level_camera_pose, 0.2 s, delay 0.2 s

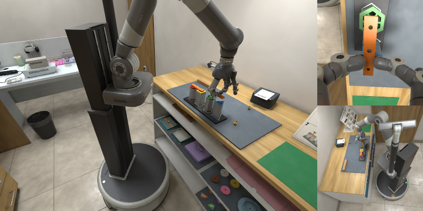R 314 444 725, 1 100 0, 86 -1 50, 10, tips 0 -19 158, 30 96 176, 0 14 160, -30 96 176. Base. Camera 605, -1 58 82, 100 2 0
R578611431501600500586499550010t500500500i500500500m500500500r500500500 B500500500

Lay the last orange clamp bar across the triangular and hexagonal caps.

R579612431499600499587501549000t500509495i500499501m500486492r500499501
